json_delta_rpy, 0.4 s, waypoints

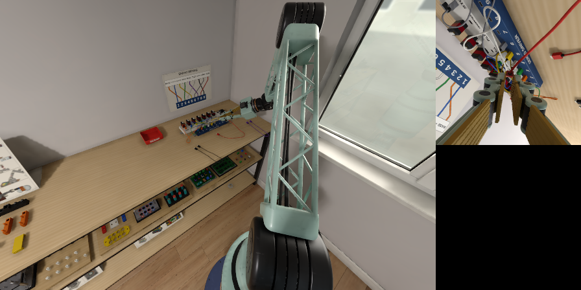R 803 -455 127, 70 49 -52, -71 56 -43, 11. Base. Camera 46 160 752, 59 -44 -68, -60 -80 0

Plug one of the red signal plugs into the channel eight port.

{"arm": {"position": {"x": 24.6, "y": -19.6, "z": 7.3}, "rotation": {"roll": -30.7, "pitch": 4.4, "yaw": 31.9}, "grip": 0.00}, "base": {"forward": 0.0, "left": 0.2, "turn_left": 0.0}}
